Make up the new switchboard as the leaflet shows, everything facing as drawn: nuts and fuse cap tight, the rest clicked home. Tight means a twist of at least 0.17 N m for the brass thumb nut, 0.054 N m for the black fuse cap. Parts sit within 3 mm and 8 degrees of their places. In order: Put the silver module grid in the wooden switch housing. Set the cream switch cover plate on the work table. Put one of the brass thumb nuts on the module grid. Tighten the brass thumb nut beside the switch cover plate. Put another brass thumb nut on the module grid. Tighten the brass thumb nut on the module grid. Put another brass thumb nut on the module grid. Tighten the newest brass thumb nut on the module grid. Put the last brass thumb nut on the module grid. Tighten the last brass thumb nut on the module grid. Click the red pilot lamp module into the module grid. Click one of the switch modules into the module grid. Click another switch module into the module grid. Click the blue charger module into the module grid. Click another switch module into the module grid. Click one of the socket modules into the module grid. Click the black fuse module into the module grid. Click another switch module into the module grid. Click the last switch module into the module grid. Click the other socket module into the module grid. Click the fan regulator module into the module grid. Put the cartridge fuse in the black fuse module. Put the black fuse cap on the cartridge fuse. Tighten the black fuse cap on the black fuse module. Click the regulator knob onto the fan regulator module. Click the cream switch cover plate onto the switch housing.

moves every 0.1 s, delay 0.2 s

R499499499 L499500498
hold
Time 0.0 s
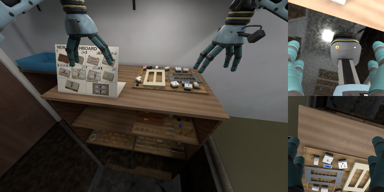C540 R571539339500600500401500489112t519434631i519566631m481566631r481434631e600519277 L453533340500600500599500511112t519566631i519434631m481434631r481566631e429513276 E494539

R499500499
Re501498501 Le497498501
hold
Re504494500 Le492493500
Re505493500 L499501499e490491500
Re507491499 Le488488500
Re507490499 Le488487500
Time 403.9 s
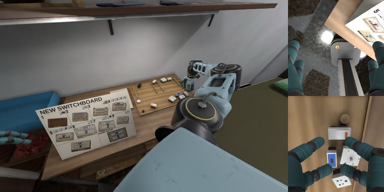C546 R589638398500600500536500407035t519472631i519523631m481514609r481487609e581557326 L385590268500600500559500581112t519566631i519434631m481434631r481566631e400528193 E446546

hold
hold
hold
hold
R501508495501499500500
R502517492
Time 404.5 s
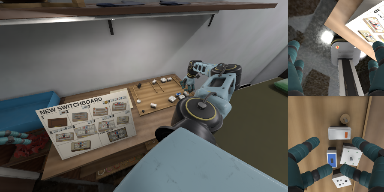C546 R589638398500600500536500407051t519466631i519533631m481514609r481487609e581557326 L385590268500600500559500581112t519566631i519434631m481434631r481566631e400528193 E446546

R502522492
R501521494
R501517497
R500512498
R500507499
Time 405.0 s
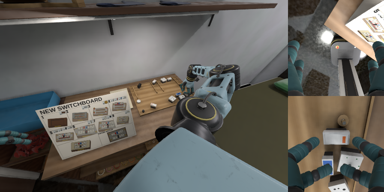C546 R589644396500600500537500407051t519466631i519534631m481514609r481487609e581558326 L385590268500600500559500581112t519566631i519434631m481434631r481566631e400528193 E446546

hold
hold
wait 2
Rt500505500i500495500
hold
hold
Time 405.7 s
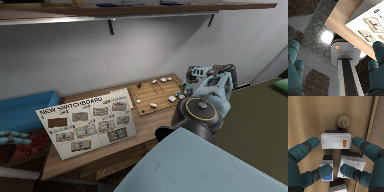C546 R589647396500600500537500407051t519466631i519534631m481514609r481487609e580559327 L385590268500600500559500581112t519566631i519434631m481434631r481566631e400528193 E446546

hold
Rt500502500i500497500
Rt500503499i500496500
Rt500504499i500495500
Rt500504499i500494500
Rt500504499i500493499
Ri500492499
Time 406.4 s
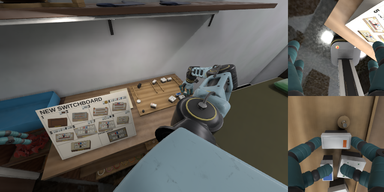C546 R589647396500600500537500407042t519471631i519530631m481514609r481487609e580559327 L385590268500600500559500581112t519566631i519434631m481434631r481566631e400528193 E446546

Ri500491498
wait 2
R500488498
R499476498
R494464497
R488458496e514492486
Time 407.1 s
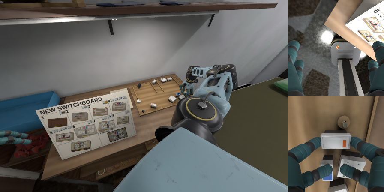C546 R589647396500600500537500407041t519471631i519528631m481514609r481487609e580558327 L385590268500600500559500581112t519566631i519434631m481434631r481566631e400528193 E446546

R482465495e512494487
R478476495e508497491
R482489496
R489495497
R496498498
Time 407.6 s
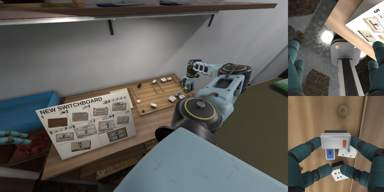C546 R584634395500600501537501407041t519471631i519528631m481514609r481487609e585555322 L385590268500600500558500581112t519566631i519434631m481434631r481566631e400528193 E446546

hold
hold
B500500501
B502502510
B505506527
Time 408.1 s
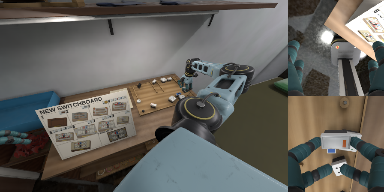C546 R582633395500600500537500407041t519471631i519528631m481514609r481487609e586555321 L385590268500600500559500581112t519566631i519434631m481434631r481566631e400528193 E446546

B507510545
B509513558
B510514563
B510513560
B508511550
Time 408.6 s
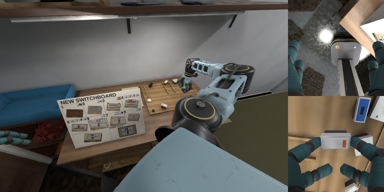C546 R581633394500600500537500407041t519471631i519528631m481514609r481487609e589555319 L384590267500600500558500581112t519566631i519434631m481434631r481566631e400528195 E446546

B506507534
B503503517
B504501514
B508501527
B513502546
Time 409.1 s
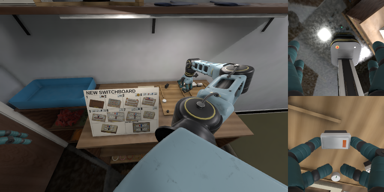C546 R582633395500600500537500407041t519471631i519528631m481514609r481487609e586555321 L385590268500600500559500581112t519566631i519434631m481434631r481566631e400528193 E446546

B517503559
B519504563
B518504560
B514503550
B509502533
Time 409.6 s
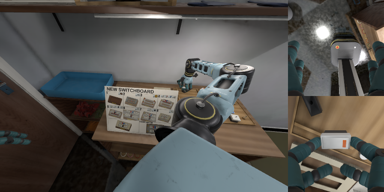C546 R582632395500600500537500407041t519471631i519528631m481514609r481487609e589555318 L385590268500600500558500581112t519566631i519434631m481434631r481566631e401528194 E446546

B504501514
hold
hold
hold
hold
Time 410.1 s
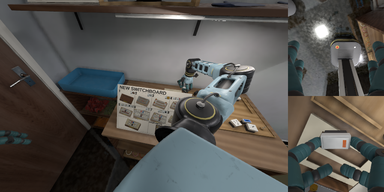C546 R582633395500600500537500407041t519471631i519528631m481514609r481487609e586555321 L385589268500600500559500581112t519566631i519434631m481434631r481566631e400528192 E446546

hold
hold
hold
R497490498500497500500
R490482498500492500500
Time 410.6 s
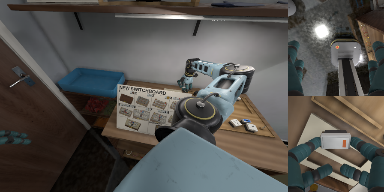C546 R582633395500600500537500407041t519471631i519528631m481514609r481487609e586555321 L385590268500600500559500581112t519566631i519434631m481434631r481566631e400528193 E446546

R477480497500481500500
R463485496500469500500
R452492496500458500500
R445495496499452500500
R442497496499449500500e491503512
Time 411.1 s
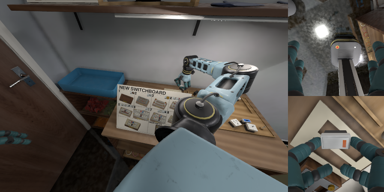C546 R574627394500600500556500417041t519471631i519528631m481514609r481487609e586554320 L385590268500600500559500581112t519566631i519434631m481434631r481566631e400528193 E446546

R440496497499447500500e487504515
R440496498500447500500e485505517
R441496499500447500500
R441496500500447500500
R441496502500446500500
